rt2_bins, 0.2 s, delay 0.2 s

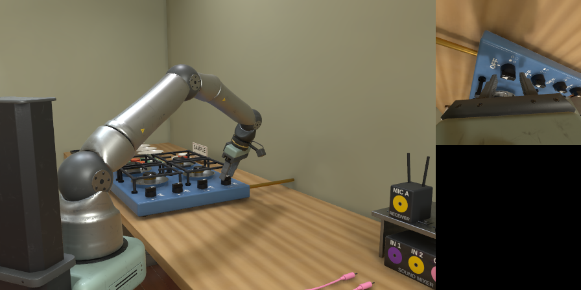R 698 -74 944, 7 42 -91, -99 16 0, 49. Base. Camera -657 -598 1307, 91 38 -17, 38 -93 -1

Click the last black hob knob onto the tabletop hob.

0 95 130 158 92 133 128 61 128 128 128
